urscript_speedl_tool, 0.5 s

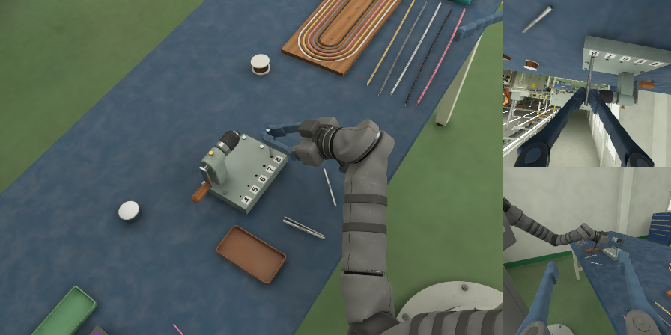R 388 687 677, -81 7 -58, -58 -9 81, 124. L -57 805 603, -73 46 51, -58 -1 -82, 6. Camera 918, -10 83 54, 99 12 0

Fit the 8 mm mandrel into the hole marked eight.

speedl(in_tool([0.000, 0.000, 0.000, 0.00, 0.00, 0.00]), a=5) # right
rq_move(0) # right
speedl(in_tool([0.013, 0.000, 0.007, 0.00, 0.00, 0.00]), a=5) # left
rq_move(255) # left
